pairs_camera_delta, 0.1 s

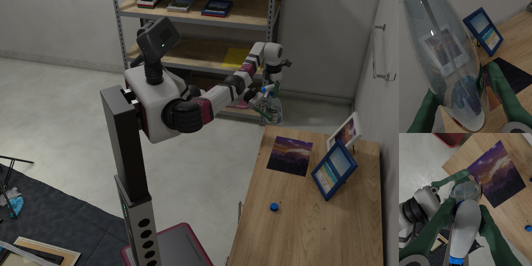R 332 -185 1899, 11 73 67, 29 62 -73, 32. L 348 -96 1971, 77 54 -34, -63 58 -51, 66. Camera 2242, -3 -76 -65

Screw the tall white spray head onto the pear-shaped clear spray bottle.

R: position x=+0 y=+0 z=-1 rotation rx=+0.1 ry=+0.1 rz=+0.0 grip=-32 | L: position x=+0 y=+0 z=+0 grip=-40
